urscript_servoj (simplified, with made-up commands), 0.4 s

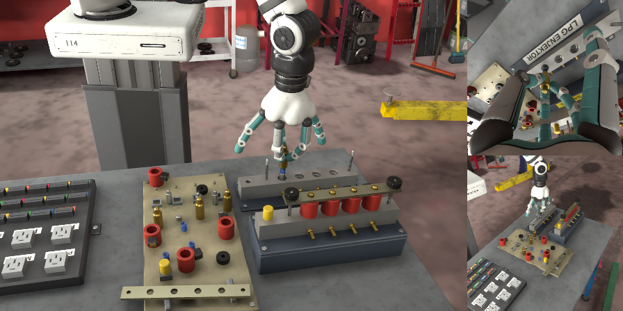R joints -57 37 108 0 35 43, 337 430 972, 0 0 -100, 97 24 0, 13, tips 0 -14 147, 91 -30 145, 9 12 147, -9 12 147, -89 -29 145. Torso joints 804. Camera 1068 368 1477, -81 -5 -58, -6 100 1
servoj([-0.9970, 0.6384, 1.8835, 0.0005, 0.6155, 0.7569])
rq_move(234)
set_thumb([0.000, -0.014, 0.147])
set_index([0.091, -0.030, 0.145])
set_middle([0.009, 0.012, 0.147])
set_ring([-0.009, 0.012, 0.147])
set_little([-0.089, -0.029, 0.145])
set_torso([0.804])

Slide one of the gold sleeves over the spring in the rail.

servoj([-0.9969, 0.6747, 1.8788, 0.0003, 0.5838, 0.7568])
rq_move(255)
set_thumb([0.000, -0.005, 0.141])
set_middle([0.003, 0.005, 0.142])
set_ring([-0.004, 0.006, 0.143])
set_little([-0.090, -0.029, 0.145])
